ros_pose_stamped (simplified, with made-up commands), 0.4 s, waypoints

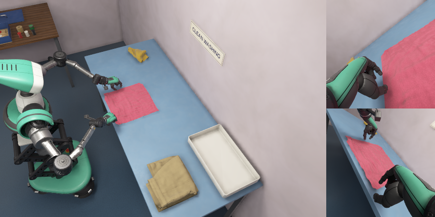R 491 -169 871, 19 14 -97, 78 58 23, 17, tips 15 24 124, 15 69 125, 6 44 74, -10 40 66, -22 40 59. L 645 149 857, 25 4 -97, -95 -16 -25, 17, tips 15 -24 124, 15 -70 125, 6 -43 74, -10 -40 66, -21 -39 60. Base. Camera 359 -1272 2320, 28 57 -77, 91 -42 2
right_pose: {position: {x: 0.4908, y: -0.1685, z: 0.8712}, orientation: {x: 0.447, y: 0.887, z: 0.104, w: 0.054}}
right_gripper: {position: 0.0171}
right_thumb: {thumb_x: 0.0150, thumb_y: 0.0241, thumb_z: 0.1242}
right_index: {index_x: 0.0151, index_y: 0.0689, index_z: 0.1254}
right_middle: {middle_x: 0.0064, middle_y: 0.0437, middle_z: 0.0745}
right_ring: {ring_x: -0.0099, ring_y: 0.0399, ring_z: 0.0659}
right_little: {little_x: -0.0215, little_y: 0.0395, little_z: 0.0592}
left_pose: {position: {x: 0.6450, y: 0.1491, z: 0.8574}, orientation: {x: -0.756, y: 0.642, z: -0.082, w: 0.097}}
left_gripper: {position: 0.0171}
left_thumb: {thumb_x: 0.0149, thumb_y: -0.0245, thumb_z: 0.1243}
left_index: {index_x: 0.0154, index_y: -0.0697, index_z: 0.1253}
left_middle: {middle_x: 0.0064, middle_y: -0.0434, middle_z: 0.0743}
left_ring: {ring_x: -0.0097, ring_y: -0.0404, ring_z: 0.0657}
left_little: {little_x: -0.0212, little_y: -0.0393, little_z: 0.0596}
base: {forward: 0.0000, left: 0.0000, turn_left: 0.000}

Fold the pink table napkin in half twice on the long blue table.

right_pose: {position: {x: 0.5226, y: -0.1626, z: 0.8703}, orientation: {x: 0.546, y: 0.829, z: 0.100, w: 0.068}}
right_gripper: {position: 0.0175}
right_thumb: {thumb_x: 0.0150, thumb_y: 0.0243, thumb_z: 0.1244}
right_index: {index_x: 0.0148, index_y: 0.0691, index_z: 0.1254}
right_middle: {middle_x: 0.0064, middle_y: 0.0435, middle_z: 0.0740}
right_ring: {ring_x: -0.0099, ring_y: 0.0399, ring_z: 0.0658}
right_little: {little_x: -0.0214, little_y: 0.0395, little_z: 0.0592}
left_pose: {position: {x: 0.6308, y: 0.1528, z: 0.8579}, orientation: {x: -0.739, y: 0.661, z: -0.089, w: 0.096}}
left_gripper: {position: 0.0174}
left_thumb: {thumb_x: 0.0150, thumb_y: -0.0237, thumb_z: 0.1243}
left_index: {index_x: 0.0153, index_y: -0.0695, index_z: 0.1253}
left_middle: {middle_x: 0.0063, middle_y: -0.0435, middle_z: 0.0745}
left_ring: {ring_x: -0.0098, ring_y: -0.0403, ring_z: 0.0654}
left_little: {little_x: -0.0209, little_y: -0.0395, little_z: 0.0592}
base: {forward: -0.0002, left: 0.0000, turn_left: 0.000}
